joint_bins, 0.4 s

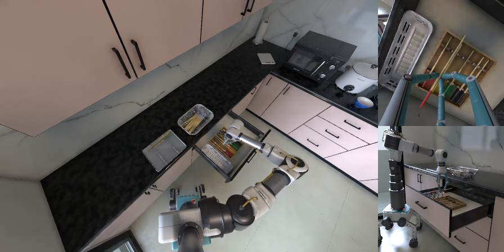R joints 77 71 -89 114 78 -78 96, 511 -390 115, -1 0 -100, 61 -79 -1, 4, tips 0 -11 199, 5 5 198, -5 5 198. Torso joints 283. Base. Camera 123 -18 1162, 49 -5 -87, -12 -99 -1

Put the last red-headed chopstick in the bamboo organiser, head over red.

120 122 119 119 119 143 129 0 128 128 128 128 128 128 128 128 128 128 128 128 128
